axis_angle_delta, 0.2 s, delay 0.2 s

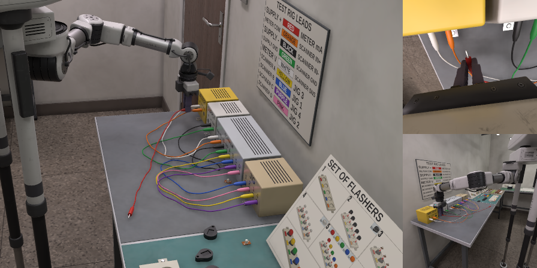R 795 75 70, 0 0 -100, -24 -97 0, 10. Base. Camera -253 -1430 946, 53 71 -47, 82 -58 5

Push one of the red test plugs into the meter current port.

position: 2.5 -1.0 -2.3; rotation: 0.00 -0.04 -1.00 6.5; gripper: 0.0
base: 0.0 0.0 0.0
